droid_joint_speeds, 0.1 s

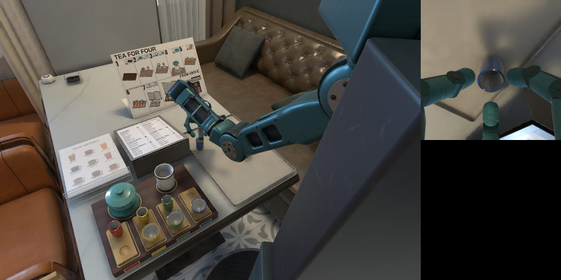R joints -50 32 72 -42 -105 -96, 433 316 78, 0 0 -100, -71 71 0, 39, tips 0 -28 152, 24 14 153, -24 14 153. Torso joints 660. Base. Camera -259 191 726, 72 8 -69, 13 -99 2

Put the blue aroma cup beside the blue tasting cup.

[0.00, -0.02, -0.34, 0.05, 0.27, 0.24, 0.73, 0.000, 0.000, 0.000, 0.000, 0.000, 0.000, 0.000, 0.000, 0.000, 0.000, 0.000, 0.000, 0.00]
